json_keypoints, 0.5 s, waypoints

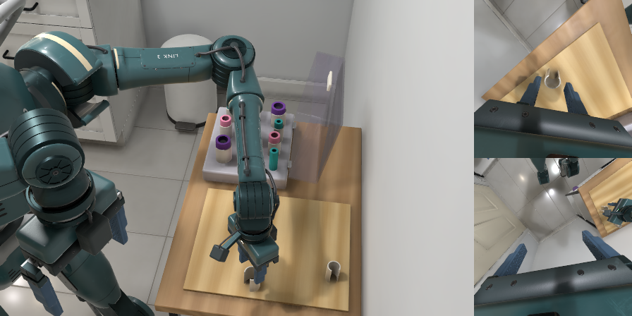R 404 -103 442, 0 0 -100, 0 100 0, 110. L 460 215 74, -1 1 -100, -88 48 1, 46. Base. Camera 765 -342 1040, -36 59 -72, 86 52 0
{"right": {"points": [403.9, -103.4, 562.5, 403.9, -168.4, 442.5, 404.1, -38.4, 442.5]}, "left": {"points": [460.8, 214.1, 194.3, 431.1, 230.6, 74.6, 489.3, 199.1, 74.1]}, "base": [0.0, 0.0, 0.000]}

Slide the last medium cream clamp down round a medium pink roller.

{"left": {"points": [460.7, 215.0, 170.3, 431.3, 231.4, 50.4, 489.4, 199.9, 50.1]}, "base": [-0.2, 0.0, 0.000]}
